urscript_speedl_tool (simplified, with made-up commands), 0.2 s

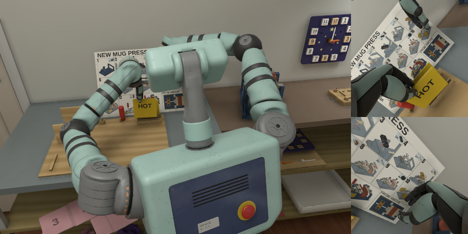R -26 514 1102, 0 100 0, 15 0 99, 25, tips 13 21 104, 18 59 105, 4 58 105. L -164 556 1001, -1 100 1, 4 1 -100, 0, tips 13 -34 104, 17 -45 105, 3 -45 105. Base. Camera 688, -2 54 84, 100 3 0

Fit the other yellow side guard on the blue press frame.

right: speedl(in_tool([0.056, -0.042, 0.018, 0.07, 0.02, -0.17]), a=5)
right: rq_move(187)
right: set_thumb([0.001, 0.002, 0.000])
right: set_index([0.000, -0.003, 0.000])
right: set_middle([0.000, -0.003, 0.000])
left: speedl(in_tool([-0.158, 0.092, -0.144, -0.03, 0.02, 1.10]), a=5)
left: rq_move(255)
left: set_thumb([0.000, 0.000, 0.000])
left: set_index([0.000, 0.000, 0.000])
left: set_middle([0.000, 0.000, 0.000])
set_base([0.000, 0.000, 0.00])
